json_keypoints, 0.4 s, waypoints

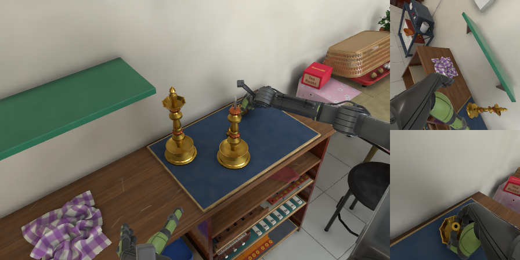R 711 -409 27, 50 21 -84, 38 -93 -1, 6, tips 18 31 106, 19 61 108, 6 43 70, -10 41 62, -21 40 56. L 408 302 332, 61 -76 -24, -64 -65 41, 96, tips 15 12 123, 21 -106 124, 4 -106 125, -13 -107 122, -28 -104 102. Base. Camera 110 454 841, 54 -52 -66, -73 -68 -6
{"right": {"points": [650.7, -434.5, 127.1, 706.2, -397.2, 26.7, 716.0, -421.3, 26.5], "thumb": [18.2, 31.1, 106.5], "index": [19.3, 60.7, 108.1], "middle": [6.2, 43.5, 70.3], "ring": [-9.6, 40.6, 62.3], "little": [-20.8, 39.6, 56.3]}, "left": {"points": [334.8, 392.4, 360.4, 370.5, 264.0, 355.6, 445.1, 339.0, 308.0], "thumb": [15.0, 12.0, 123.1], "index": [21.1, -105.6, 124.2], "middle": [4.0, -106.2, 125.3], "ring": [-12.6, -106.9, 121.5], "little": [-28.2, -104.4, 102.2]}, "base": [0.0, 0.0, 0.000]}

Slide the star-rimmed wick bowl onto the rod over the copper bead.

{"right": {"points": [620.1, -421.3, 190.0, 675.5, -383.8, 89.8, 684.1, -401.9, 89.8], "thumb": [19.5, 47.7, 97.4], "index": [21.9, 43.8, 97.8], "middle": [6.3, 43.5, 66.2], "ring": [-9.6, 40.6, 58.3], "little": [-20.8, 40.2, 53.3]}, "left": {"points": [334.4, 392.3, 360.5, 370.1, 264.0, 355.8, 444.8, 339.0, 308.2]}}
